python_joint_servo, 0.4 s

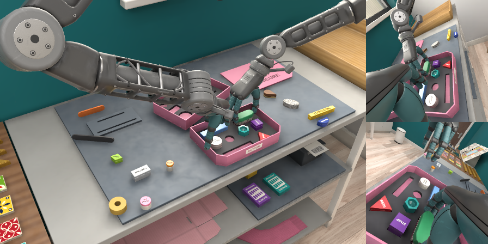R joints -28 43 -56 115 28 -35 -44, 19 -61 807, -8 2 -100, -2 100 2, 64, tips 15 6 124, 24 85 126, 6 85 125, -10 43 56. L joints -40 61 -75 126 -66 -39 61, -79 121 887, 0 0 -100, -51 86 0, 96, tips 15 9 124, 24 -103 125, 7 -103 125, -10 -40 66. Torso joints 533. Base. Camera -685 594 1560, 66 -40 -64, -52 -86 0
right.servo_j([-0.492, 0.752, -0.979, 2.007, 0.493, -0.610, -0.760])
right.gripper.move(0.064)
right.move_thumb(0.015, 0.006, 0.124)
right.move_index(0.024, 0.085, 0.126)
right.move_middle(0.006, 0.085, 0.125)
right.move_ring(-0.010, 0.043, 0.056)
left.servo_j([-0.694, 1.068, -1.316, 2.196, -1.155, -0.675, 1.067])
left.gripper.move(0.096)
left.move_thumb(0.015, 0.009, 0.124)
left.move_index(0.024, -0.103, 0.125)
left.move_middle(0.007, -0.103, 0.125)
left.move_ring(-0.010, -0.040, 0.066)
torso.move(0.533)
base.move(0.000, 0.000, 0.000)

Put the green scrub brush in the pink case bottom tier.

right.servo_j([-0.480, 0.741, -0.989, 1.978, 0.502, -0.595, -0.772])
right.gripper.move(0.049)
right.move_thumb(0.016, 0.019, 0.124)
right.move_index(0.023, 0.079, 0.125)
right.move_middle(0.006, 0.078, 0.124)
